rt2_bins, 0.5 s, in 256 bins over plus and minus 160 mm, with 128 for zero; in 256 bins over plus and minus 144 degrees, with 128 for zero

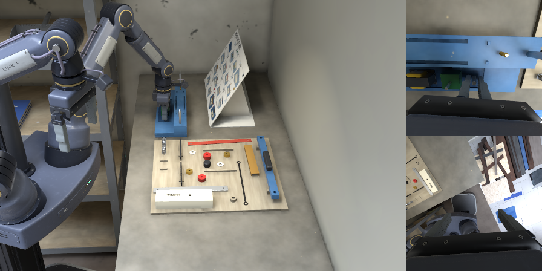R 380 -230 520, 0 0 -100, 0 -100 0, 110. L 229 602 42, 0 0 -100, 29 -96 0, 17. Base. Camera 934 -1013 1138, -26 78 -56, 95 32 0

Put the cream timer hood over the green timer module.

0 128 128 128 128 128 128 0 132 118 153 128 128 128 216 128 128 128
